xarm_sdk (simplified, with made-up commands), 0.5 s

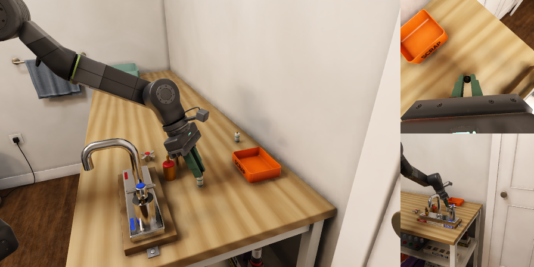R 498 -515 873, 7 -39 -92, -98 -19 0, 15. Camera 22 -834 1262, 76 49 -44, 52 -85 -5
arm.set_servo_cartesian([498.1, -514.8, 873.4, 180.0, -23.4, -79.1])
arm.set_gripper_position(119)

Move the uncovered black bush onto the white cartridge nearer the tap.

arm.set_servo_cartesian([498.4, -514.4, 870.7, 180.1, -22.8, -79.2])
arm.set_gripper_position(235)
